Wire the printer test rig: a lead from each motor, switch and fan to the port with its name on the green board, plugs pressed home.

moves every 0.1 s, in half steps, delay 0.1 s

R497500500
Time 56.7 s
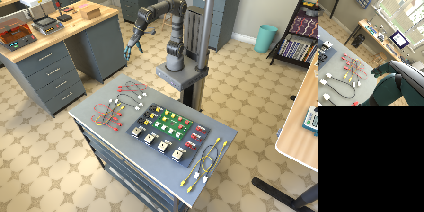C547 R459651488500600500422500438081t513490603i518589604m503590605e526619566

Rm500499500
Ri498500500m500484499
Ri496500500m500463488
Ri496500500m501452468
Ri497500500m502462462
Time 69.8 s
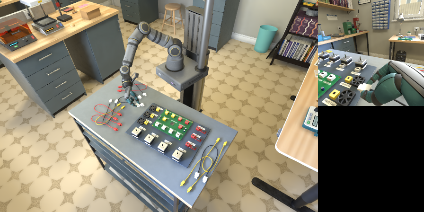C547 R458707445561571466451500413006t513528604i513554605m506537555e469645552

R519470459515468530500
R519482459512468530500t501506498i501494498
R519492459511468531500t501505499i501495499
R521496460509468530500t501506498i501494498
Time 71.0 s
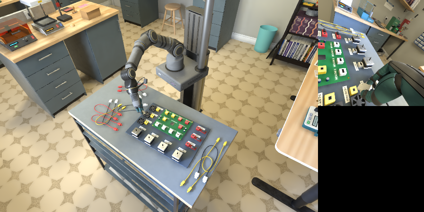C547 R467703426520598502506501400005t514528604i513554605m506538553e479647525

R521498463495468532500t500510497i501491497
R523498464492468532500t500508498i501492498
R523500464491468531500t500507498i501493498
R522498466491468531500t500508498i501491498
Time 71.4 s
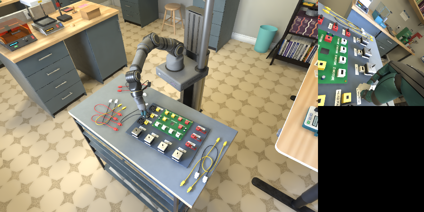C547 R471703420500600501526501403005t514528604i513554605m506538553e482649519

R522498466489468530500t500505499i501495499
R520498468487468530500m500499501
R520500468485468529500
R520500468483468528500
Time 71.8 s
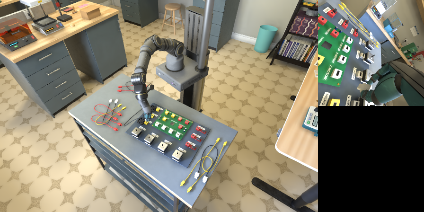C547 R474703412480598491547501411006t513528605i513554605m506537554e485651515

R519500466483468528500m500500501
R520500468482466526500
R520500468480466525500
R519502469479468524500
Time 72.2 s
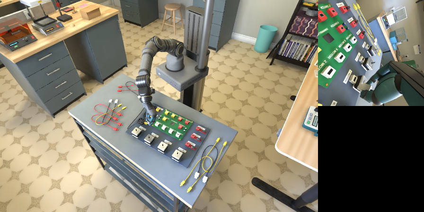C547 R478703406468591475564501423006t513528605i513554605m506537554e486652513

R516504470479468524500
R515508471478470521500
R513522477482476516500
R510536485487484510500
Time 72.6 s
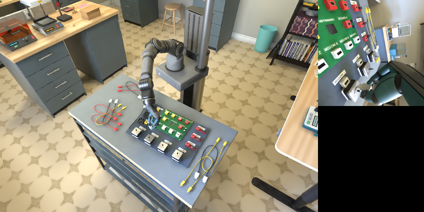C547 R480704400463583459575502434006t513528605i513554605m506537554e485654512

R505542494493492505500
R501536498496496502500
R499522502
hold
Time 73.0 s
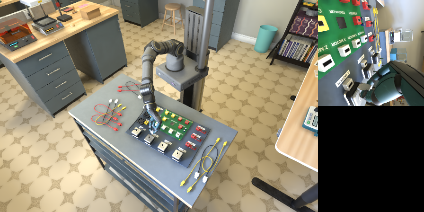C547 R481711398462580454579502438006t513528605i513554605m506537554e484658511

hold
hold
hold
hold
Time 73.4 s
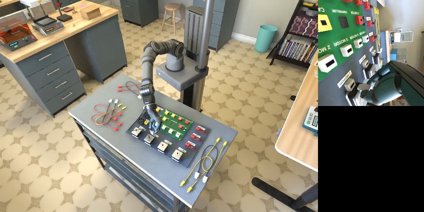C547 R481712398462580453579501438006t513528605i513554605m506537554e483658511

hold
R498498503
hold
hold
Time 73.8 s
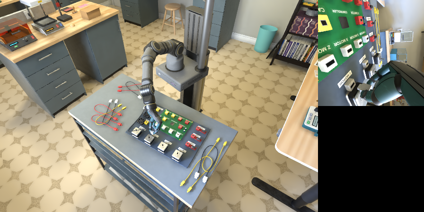C547 R481712399462580454579501438006t513528605i513554605m506537554e483658512

hold
R499502502497498500500
R499506502496494502500
R499514502493490502500
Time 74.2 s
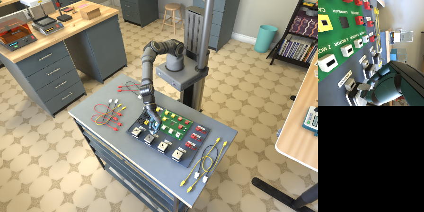C547 R481712399462579452579501439006t513528605i513554605m506537554e482659512

R500518500492490501500
R500516500493492499500
R499514502
R499510502
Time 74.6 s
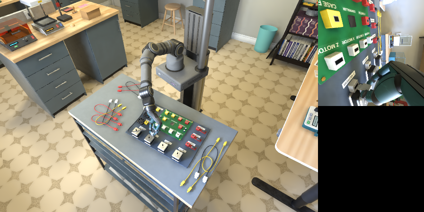C547 R481715398465577448582499443006t513528605i513554605m506537554e480661513

R499508502
R499506502
R499504502
hold
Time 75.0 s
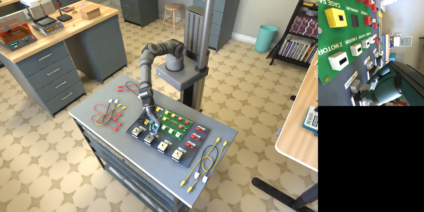C547 R481716398465577447582499443006t513528605i513554605m506537554e479662513

Rt501506498
Rt501508497i501493498
Rt501509497i501491498m500500499
Rt501510497i501490497
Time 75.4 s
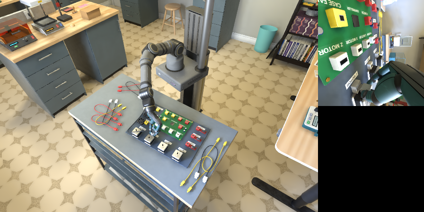C547 R481716398465577447582499443005t513528604i513554605m506537554e479662513

Rt502513496i502486496
Rt503519493i504480493
R497502500498502499500t503519492i504480492
R497502500497504498500t502520492i503479492
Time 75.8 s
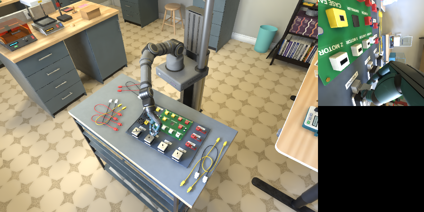C547 R481716398465577447582499443004t513529604i514554605m506537553e479662513

R497504500
Rt503519492m500500499
R499502502500502497500
hold
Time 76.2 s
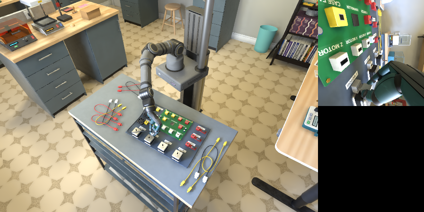C547 R481717398465577447581497442004t513529604i513554605m506537553e479662513

hold
R497502500500500500500
hold
hold
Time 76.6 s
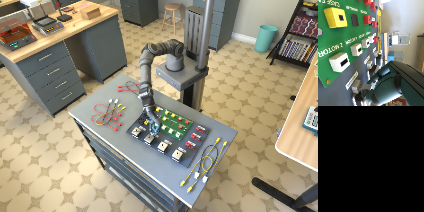C547 R481717398465577447581496442004t513529604i513554605m506537553e479662513

R499504502498502499500
R499506502498506496500
R499506502497508495500
R497508500497508495500
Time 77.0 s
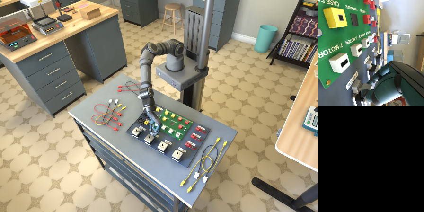C547 R481717398465577447580495440004t513529604i513554605m506537553e479662513

R497510500497506495500
R497510500497506495500
hold
hold
